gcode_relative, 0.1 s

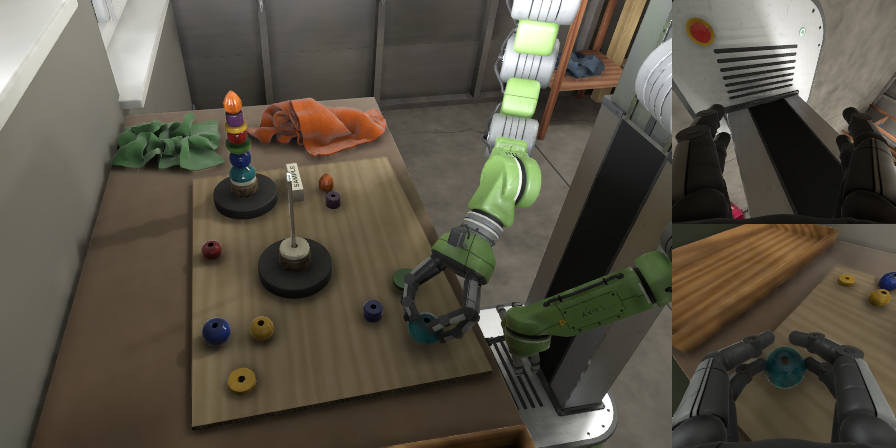R 411 253 875, 63 53 -57, 64 -77 0, 14, tips 18 -17 144, 18 13 142, -18 32 146, -18 -30 146. L 88 67 508, -33 -46 -82, 4 -88 48, 126, tips 18 74 147, 18 -74 147, -18 -74 147, -18 74 147. Base. Camera 624 698 1489, -13 -74 -66, -99 17 0

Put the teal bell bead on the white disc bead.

T1 G91 G1 X6.5 Y-6.5 Z16.9 A0.1 B-0.1 C-0.5 S14.2
